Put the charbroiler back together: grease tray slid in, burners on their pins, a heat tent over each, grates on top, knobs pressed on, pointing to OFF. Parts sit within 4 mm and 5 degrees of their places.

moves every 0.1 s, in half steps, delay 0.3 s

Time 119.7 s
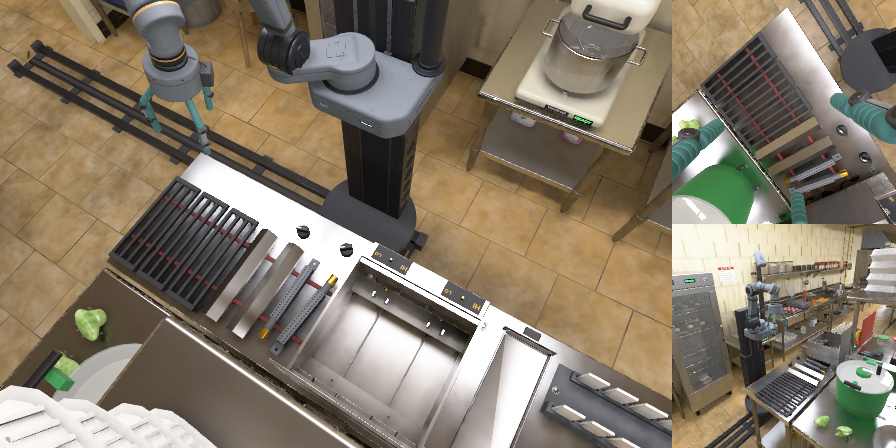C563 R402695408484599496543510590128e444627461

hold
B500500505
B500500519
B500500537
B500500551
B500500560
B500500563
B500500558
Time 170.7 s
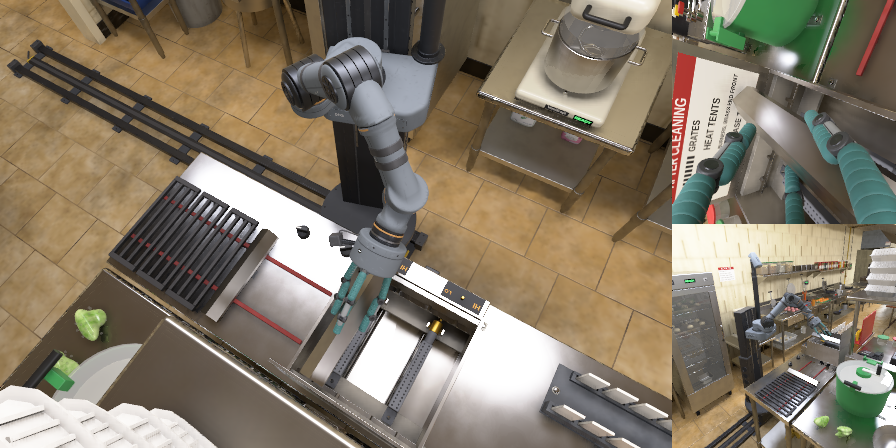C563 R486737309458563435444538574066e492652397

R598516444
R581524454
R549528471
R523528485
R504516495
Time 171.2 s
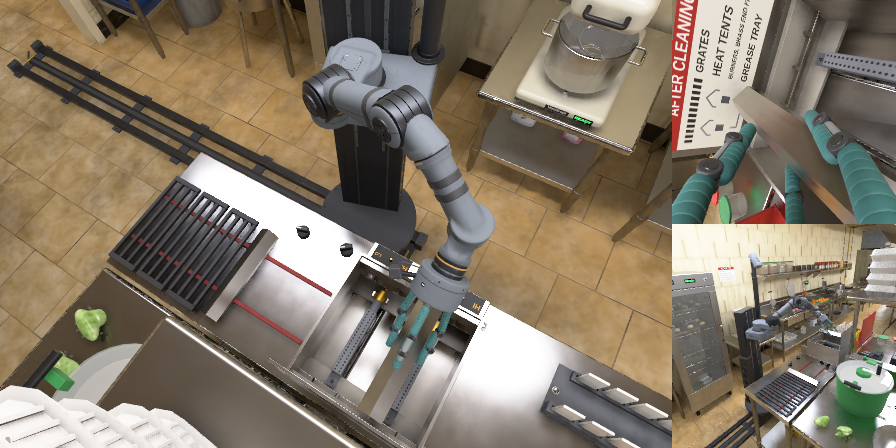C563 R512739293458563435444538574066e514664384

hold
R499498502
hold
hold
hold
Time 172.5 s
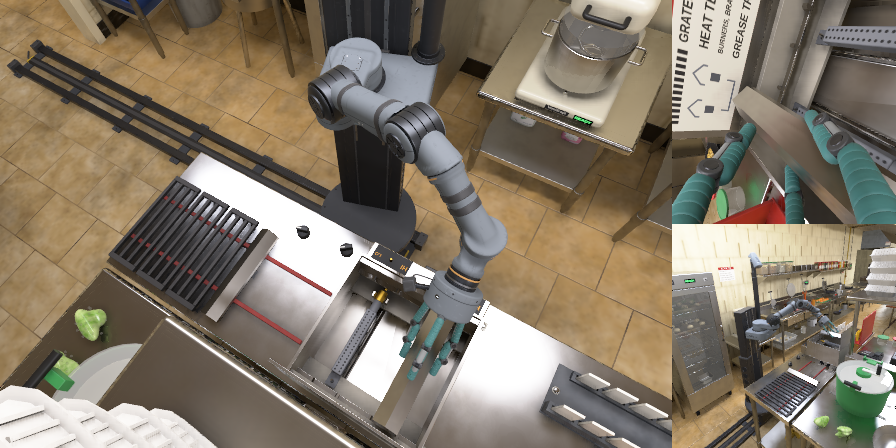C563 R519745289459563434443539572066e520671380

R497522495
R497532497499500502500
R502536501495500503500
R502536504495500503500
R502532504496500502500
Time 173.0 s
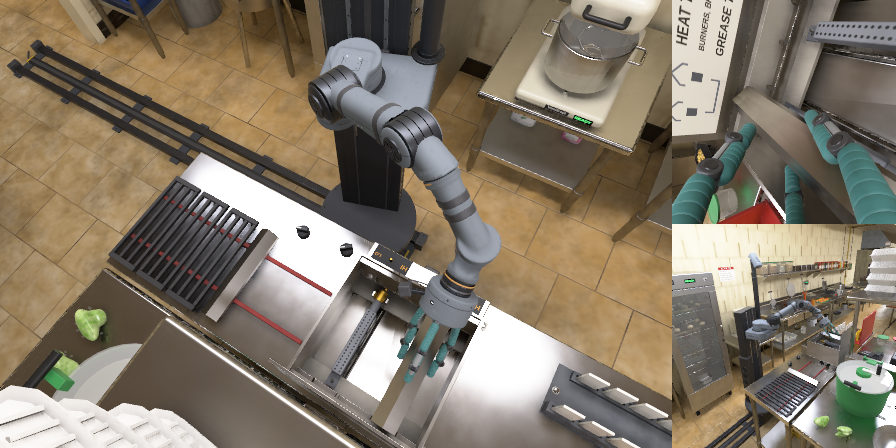C563 R518750288460566437444538574066e519672378

R500526503497500500500
R502520504
R500510503
hold
hold
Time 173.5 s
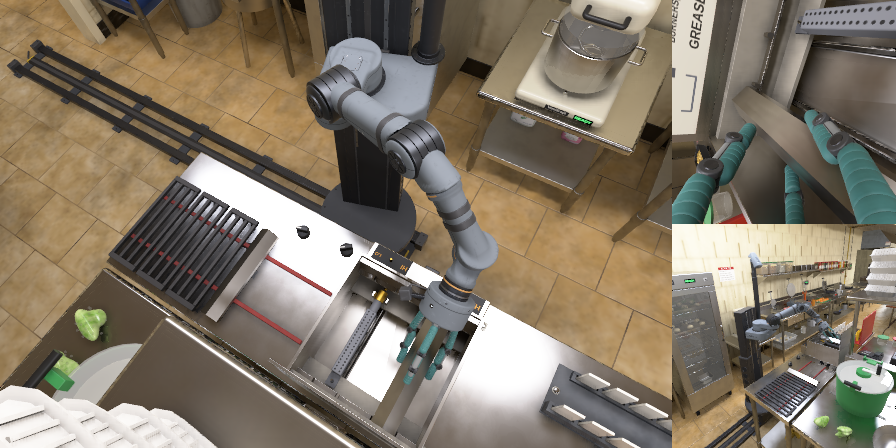C563 R518760289459563434444539573066e521680377

R500500500500500500510
R500498500500500500509
hold
hold
hold
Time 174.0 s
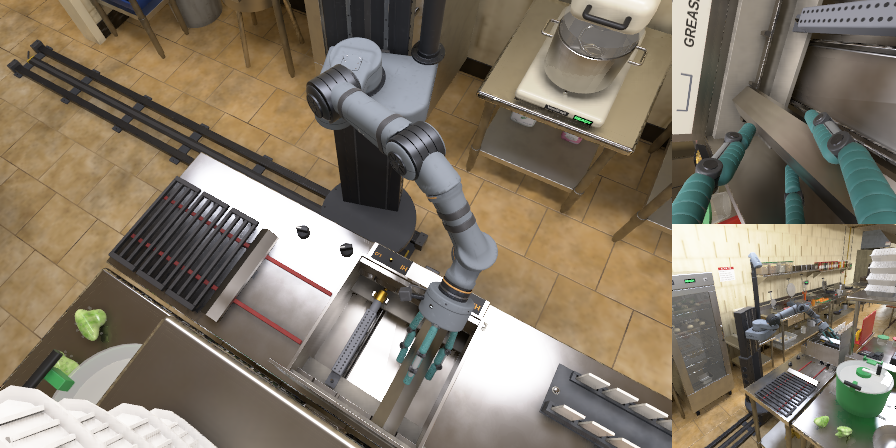C563 R518761288459563434444539573069e521681377

hold
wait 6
R500480500
R502458504
R502448528
R499450557
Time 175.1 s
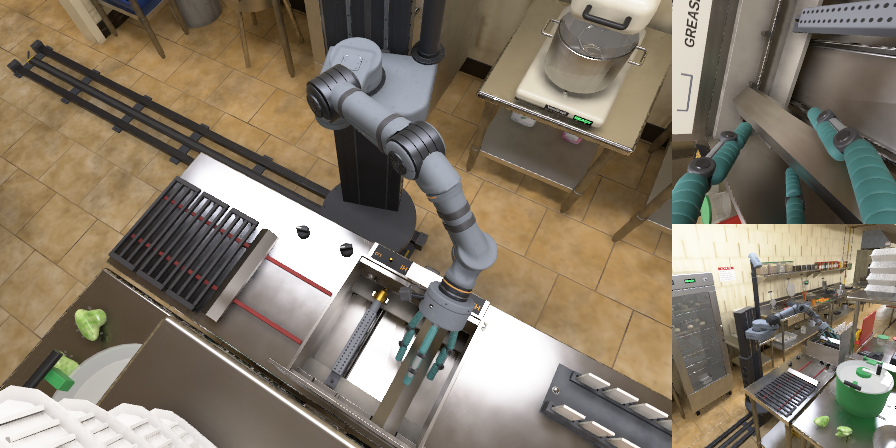C563 R518761289459563434444539573075e521681377

R490452586
R480454604
R467458613503502500500
R454464613
R445472611
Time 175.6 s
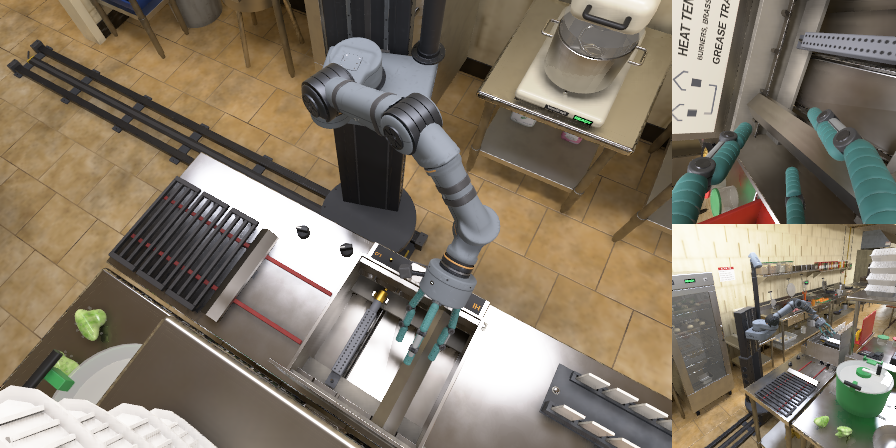C563 R518748300460563434443540572075e518668386

R438476607
R429482605504502501500
R422488601
R414496595503502500500
R411506587
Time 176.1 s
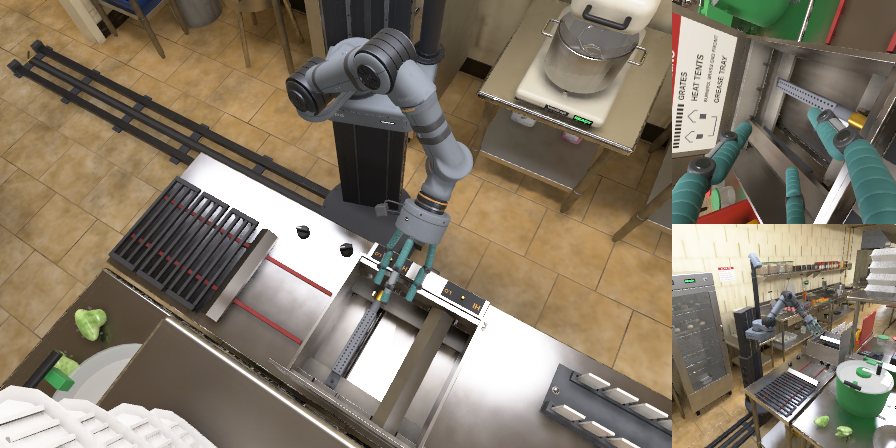C563 R506739330460563434443540572075e506650407

R404526570
R399548548504502501500e458508519
R407572510
R423588476504502498500
R443596449
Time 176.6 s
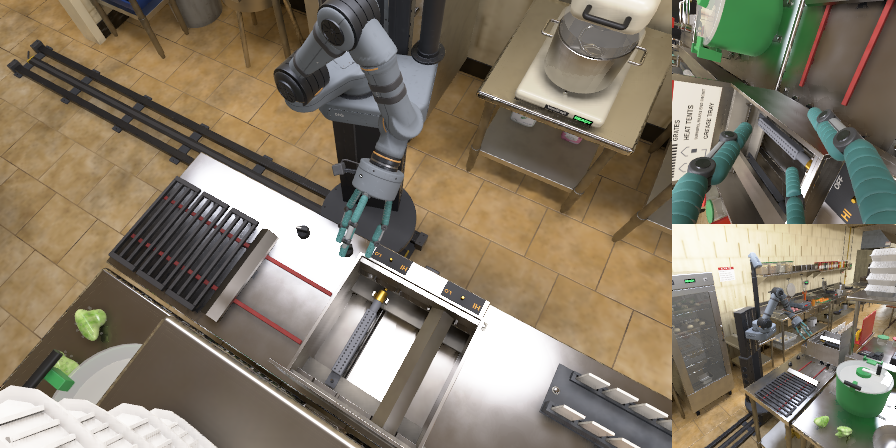C563 R486738353461564434443539572075e491641422

R458596435
R468584433
R477572438501500498500
R485554453
R493538468
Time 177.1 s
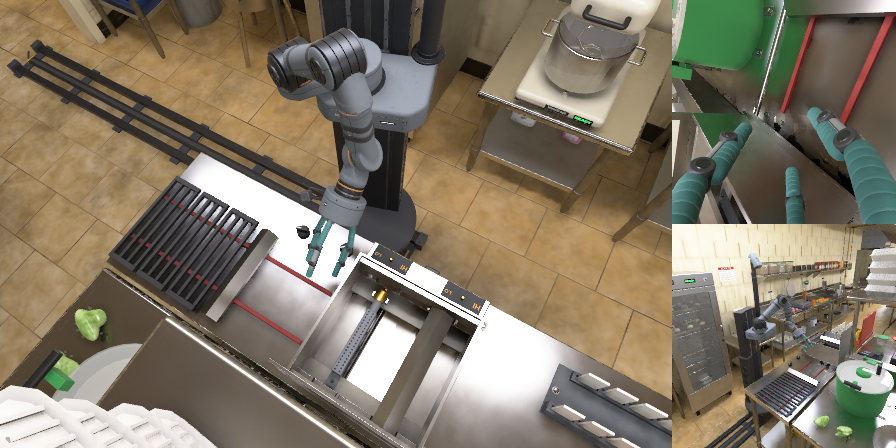C563 R464762348460566436444538574075e486658409

R499518483
hold
hold
hold
B500499500
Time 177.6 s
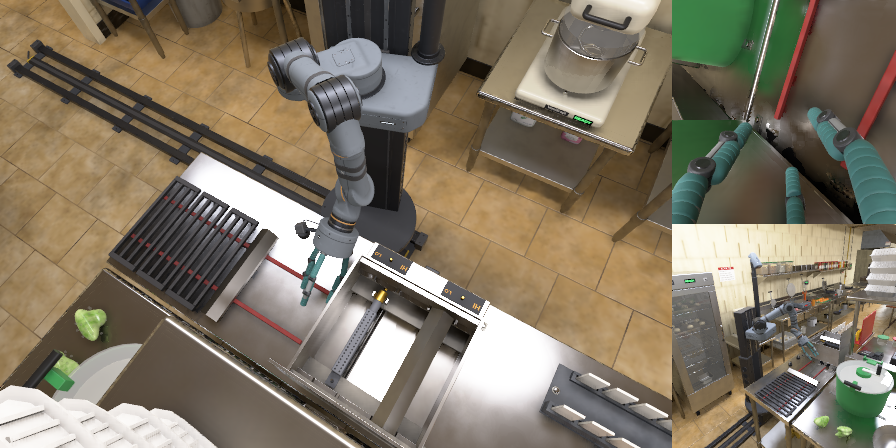C563 R460776337460566437445537575075e483670399

B498493500
B494482500
B490469500
B487457500
B484449500
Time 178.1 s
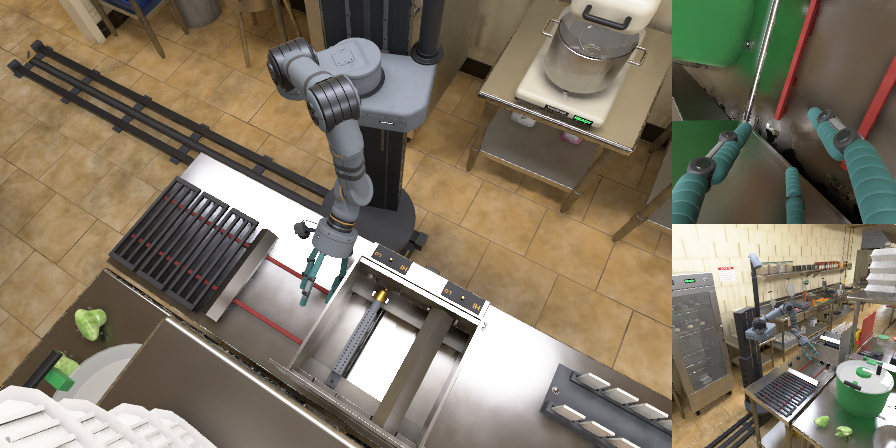C563 R459776338460566437444537574075e482670399

B482444500
B483442500
B483443500
B483448500
B486455500
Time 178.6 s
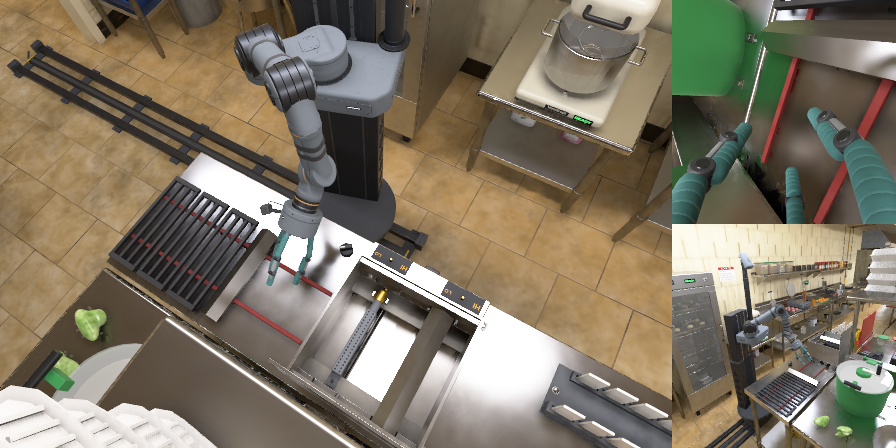C563 R435776353460566437445537574075e461670413

B489464500
B492475500
B496488500
hold
hold
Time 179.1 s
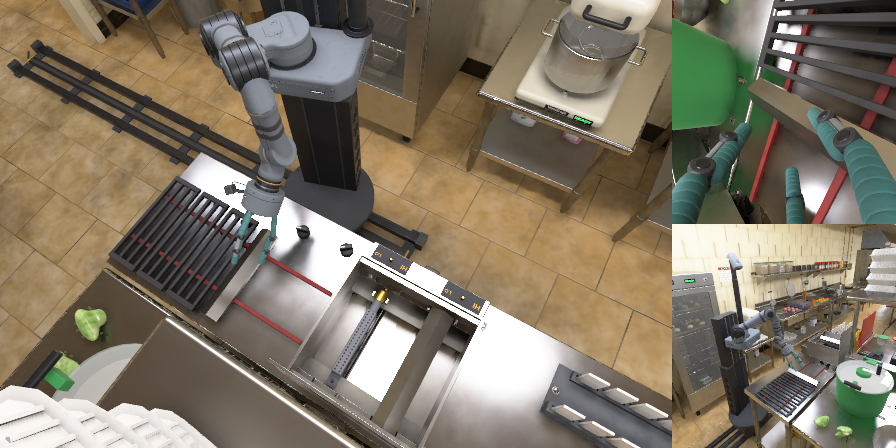C563 R413775367460566437444538574075e437670428

hold
hold
hold
hold
hold
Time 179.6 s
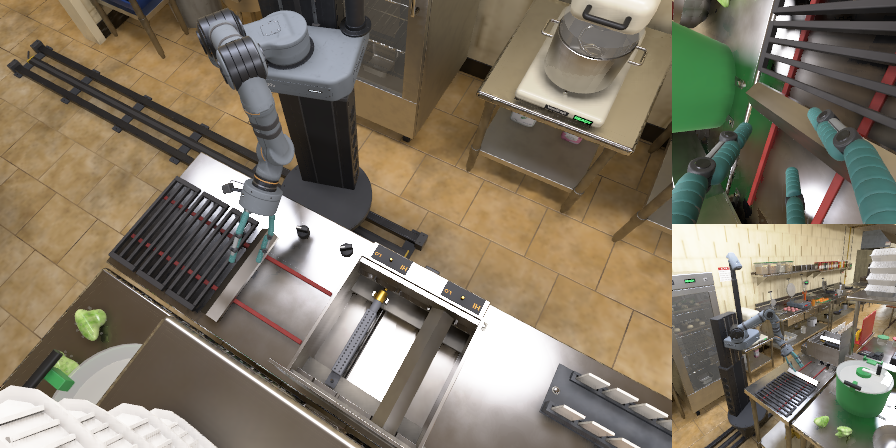C563 R412776368460566437444537574075e435670429

R492508485
R482518472
R477526462
R477530459
R484534473500500500500
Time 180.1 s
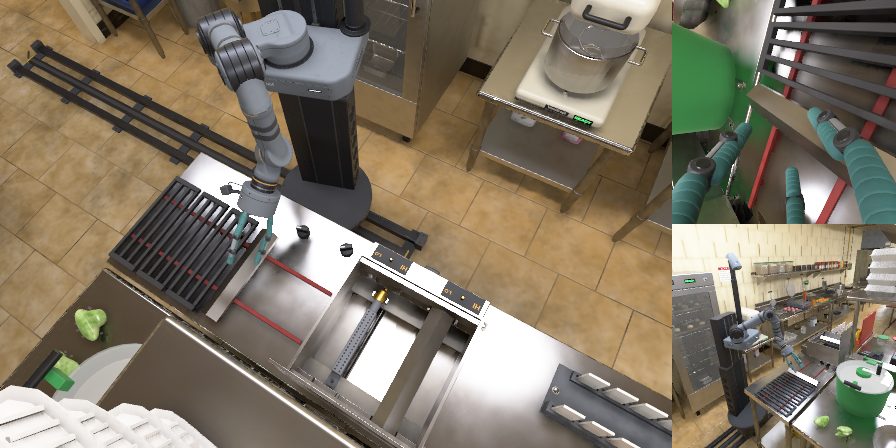C563 R410777366460566437445537574075e434671428

R492536488
R497534497
R500530500
R500518500
hold
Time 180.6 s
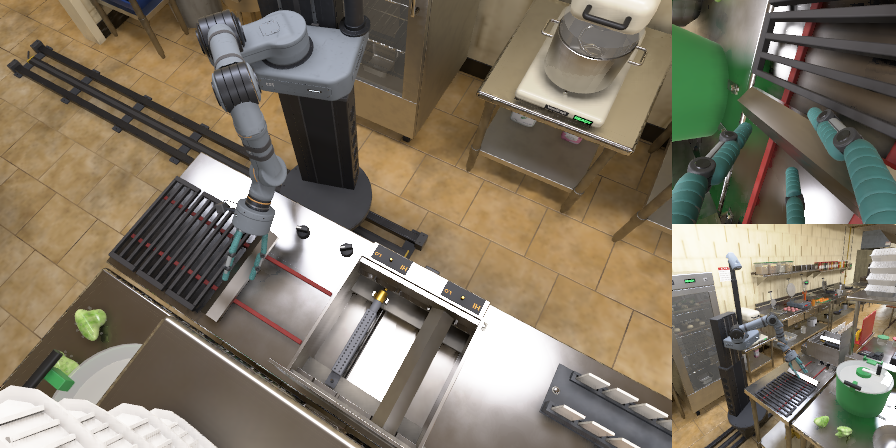C563 R406786358460566437445537575075e430680422

hold
R500500503500500500482
hold
R500500500
hold
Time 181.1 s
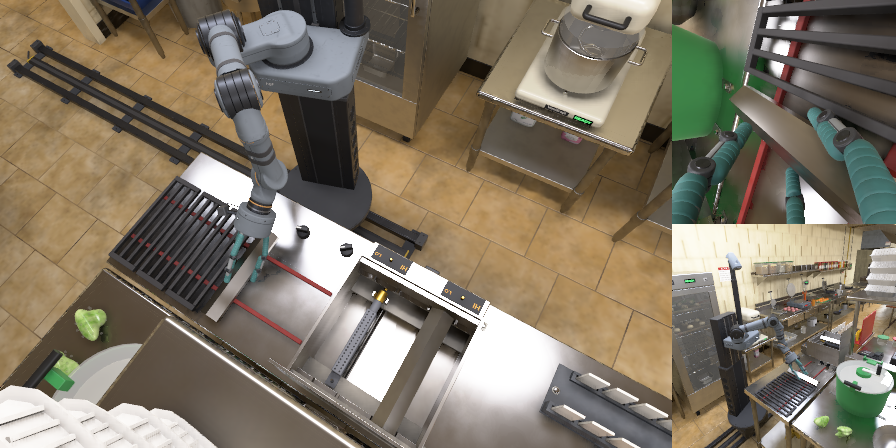C563 R406789358460566437445537574075e431684421

hold
hold
hold
hold
hold
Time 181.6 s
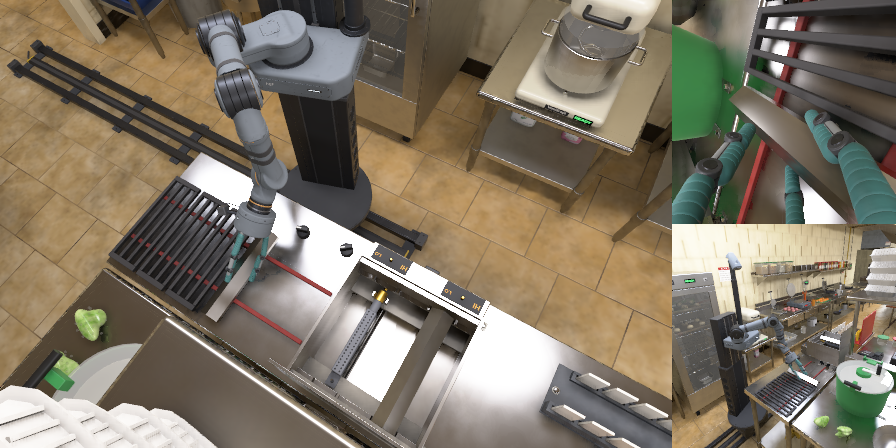C563 R406789359460566437445537575067e431684421

hold
hold
hold
hold
hold
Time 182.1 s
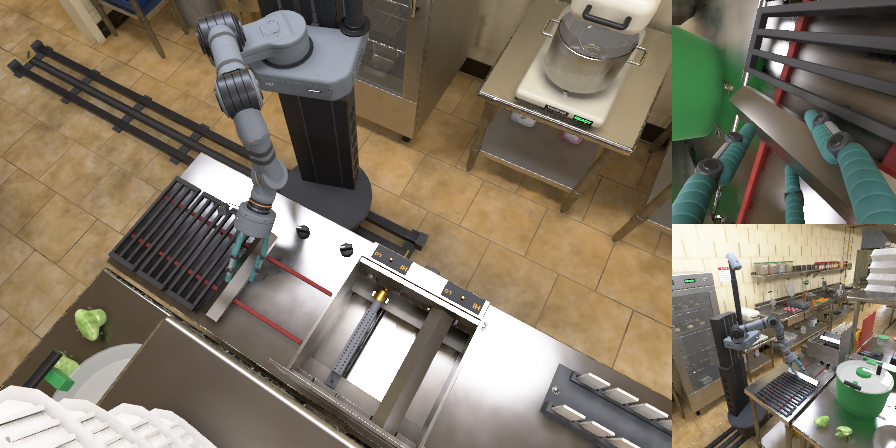C563 R406789359460566437445537575066e431684421

R501500498
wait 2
R501478498
R503456497
R508434494
R519420490
R544414477
R565414461
R581420451
